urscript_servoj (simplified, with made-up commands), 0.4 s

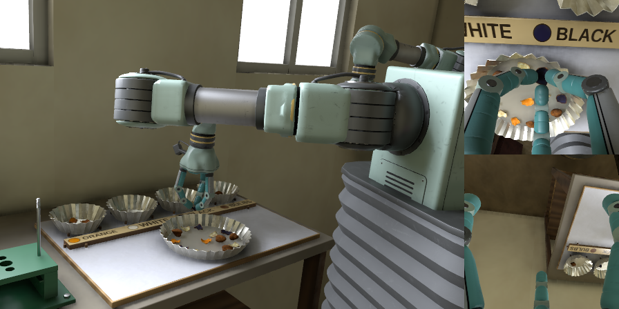R joints 103 23 -84 104 -117 121 132, 448 -64 259, 0 0 -100, 0 100 0, 142, tips 0 -82 147, 71 41 147, -71 41 147. L joints 85 64 -95 110 -127 97 -18, 451 359 75, 4 2 -100, 81 -58 2, 11, tips 0 14 145, 12 -7 145, -12 -7 144. Torso joints 347. Base. Camera -560 646 468, 91 -33 -24, -32 -94 9
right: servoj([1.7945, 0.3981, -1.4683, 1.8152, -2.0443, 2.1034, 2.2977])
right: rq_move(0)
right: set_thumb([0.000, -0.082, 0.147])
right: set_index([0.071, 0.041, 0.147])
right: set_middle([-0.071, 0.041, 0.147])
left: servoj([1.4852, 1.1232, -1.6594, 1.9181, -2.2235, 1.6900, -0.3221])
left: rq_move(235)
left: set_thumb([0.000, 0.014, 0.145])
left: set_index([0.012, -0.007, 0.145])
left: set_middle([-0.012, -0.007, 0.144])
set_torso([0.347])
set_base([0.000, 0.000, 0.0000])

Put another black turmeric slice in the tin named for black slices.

right: servoj([1.7974, 0.3979, -1.4672, 1.8142, -2.0424, 2.1057, 2.2963])
left: servoj([1.5144, 0.9059, -1.6737, 1.4780, -2.1903, 1.6236, -0.3732])
left: rq_move(255)
left: set_thumb([0.000, 0.011, 0.144])
left: set_index([0.008, -0.005, 0.143])
left: set_middle([-0.009, -0.005, 0.143])
set_torso([0.346])
set_base([0.000, 0.000, -0.0005])
